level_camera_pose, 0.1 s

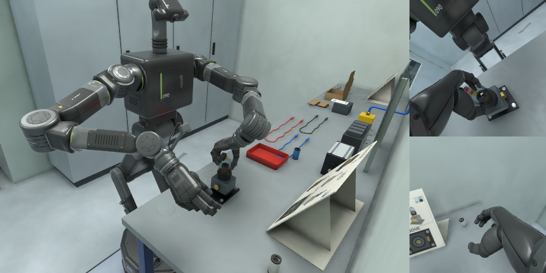R 47 467 539, 70 69 19, 25 1 -97, 48, tips 15 15 124, 24 78 125, 6 78 125, -10 40 66, -22 39 60. L 108 519 799, 1 100 0, 79 -1 -61, 42, tips 15 -19 124, 24 -77 125, 6 -75 124, -10 -40 63, -21 -40 57. Base. Camera 1516, 3 46 89, 100 -6 0
R512617385570569519525501403048t500500500i500500500m500500500r500500500l500500500 L527630450501600500579499439042t500500500i500500500m500500500r500500500l500500500 B500500500

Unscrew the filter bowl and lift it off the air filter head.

Ri500499500 L527630450500600500599500486027t504466489i498520496m499517495r500500498l501500498
